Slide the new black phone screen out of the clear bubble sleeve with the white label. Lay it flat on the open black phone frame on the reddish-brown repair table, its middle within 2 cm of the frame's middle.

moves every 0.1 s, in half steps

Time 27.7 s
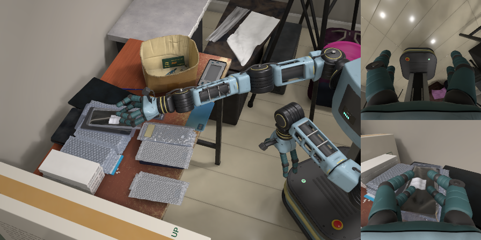C549 R437763479402517496496500600024t519480631i519520631m481520631r481480631e561760511 L571792446500600500459500591112t519566631i519434631m481434631r481566631e618748386

R507500503r500499501
R509498505500498500500
R513498508500494500500
R516500512500490500500r500499500
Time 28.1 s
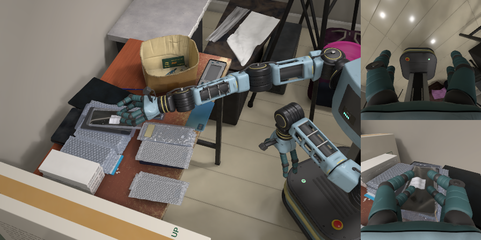C549 R437763479402518495495500600024t519480631i519520631m481520631r481479632e560762515 L571792446500600500459500591112t519566631i519434631m481434631r481566631e618748386

R518500511500488500500
R518500511500486502500
R516500512500486500500
R516500514500484500500r500501499
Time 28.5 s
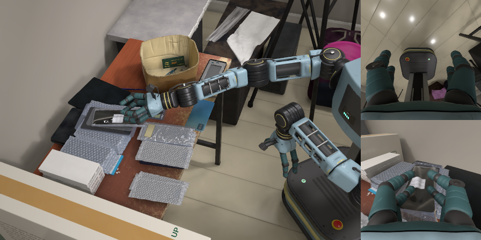C549 R440763481402517487487500599024t519480631i519520631m481520631r481479632e559766525 L571792446500600500459500591112t519566631i519434631m481434631r481566631e618748386

R518498513500484500500
R520500513502482500500
R520500513502482500500r500501500
R521500515500480500500r500501500
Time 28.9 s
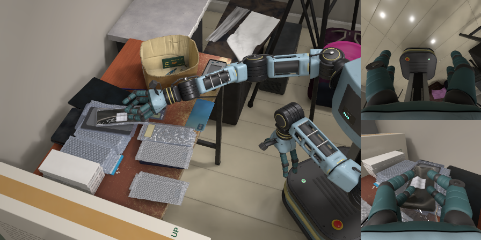C549 R443763483404517478477499597024t519480631i519520631m481520631r481479631e560768534 L571792446500600500459500591112t519566631i519434631m481434631r481566631e618748386

R521500515500480500500
R518498511r500502500
R511498506
hold
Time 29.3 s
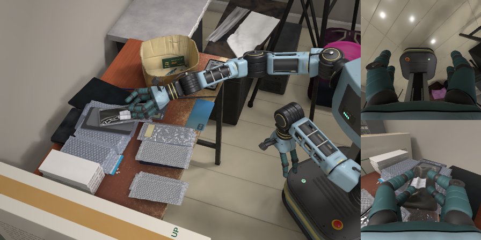C549 R445763485406517471470500596024t519480631i519520631m481520631r481480631e561769541 L571792446500600500459500591112t519566631i519434631m481434631r481566631e618748386

hold
hold
hold
hold
Rr500499500
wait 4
